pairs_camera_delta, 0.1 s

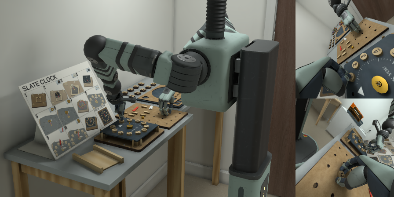R 91 65 1940, 1 94 33, -62 27 -74, 17, tips 13 24 105, 20 53 105, 5 55 105, -9 34 55. L -112 84 1789, -1 94 35, -14 35 -93, 0, tips 18 -37 67, 15 -37 103, 5 -36 62, -8 -34 55. Base. Camera 741, 0 -94 -34

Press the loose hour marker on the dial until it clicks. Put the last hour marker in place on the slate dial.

R: position x=-1 y=-3 z=-1 rotation rx=-0.1 ry=+0.0 rz=-0.1 grip=-16 thumb thumb_x=+0 thumb_y=+5 thumb_z=-2 index index_x=+0 index_y=-1 index_z=+0 middle middle_x=+0 middle_y=-3 middle_z=-2 ring ring_x=+0 ring_y=+0 ring_z=-3 | L: position x=-1 y=+5 z=-2 rotation rx=-0.8 ry=+0.0 rz=+0.1 thumb thumb_x=+0 thumb_y=+0 thumb_z=+0 index index_x=-2 index_y=-10 index_z=+3 middle middle_x=+0 middle_y=+0 middle_z=+0 ring ring_x=+0 ring_y=+0 ring_z=+0 | base forward=+0 left=+0 turn_left=+0.0
